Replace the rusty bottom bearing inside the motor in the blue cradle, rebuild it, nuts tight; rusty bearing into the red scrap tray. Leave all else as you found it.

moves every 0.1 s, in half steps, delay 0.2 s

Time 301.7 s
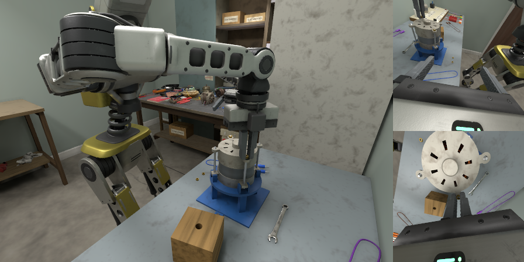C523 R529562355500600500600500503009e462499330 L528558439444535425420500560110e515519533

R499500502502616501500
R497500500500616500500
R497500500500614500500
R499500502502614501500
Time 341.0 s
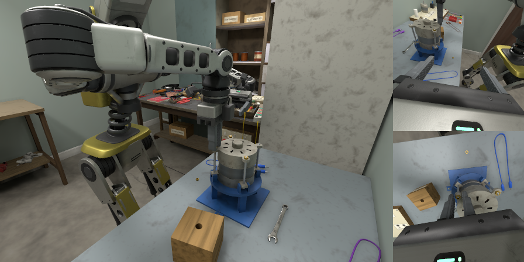C523 R510562369500600500540500592019e454498324 L528558439444535425420500560110e515519533

hold
hold
R500500503500508500500
R500500503500548500500
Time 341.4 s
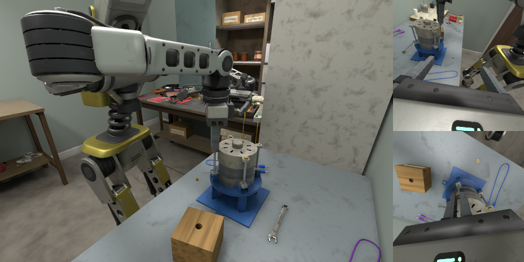C523 R510562369500600500500500600009e455499323 L528558438444535425420500560110e515519533

R500500503500592500500e500490503
R500500503500612500500
R502500501500616500500e499482504
R502500501500616500500
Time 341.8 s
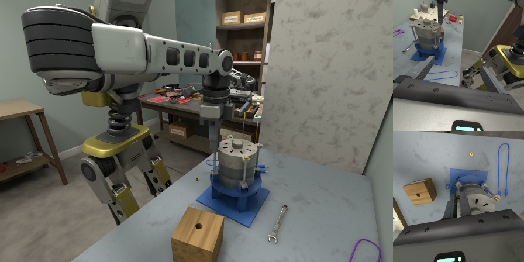C523 R510562369500600500545500589009e455498324 L528558438444535425420500560110e515519533

R502500501500616500500
R502500501500616500500
R500500500500616500500
R499500502500616500500e499484504
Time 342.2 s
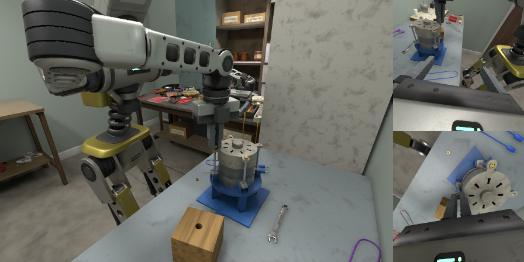C523 R510562369500600500597500523009e455495325 L528558438444535425420500560110e515519533

R499500502500616500500
R499500502500616500500
R499500502500616500500e499482507
R499500502500614500500
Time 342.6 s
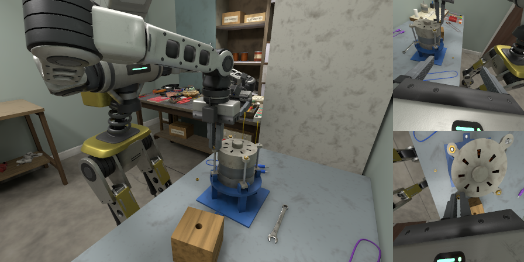C523 R511562369500600500580500440009e455493325 L528558439444535425420500560110e515519533

R499500502500614500500
R499500502500616500500
R497500503500616500500e499476510
R497500503500616500500
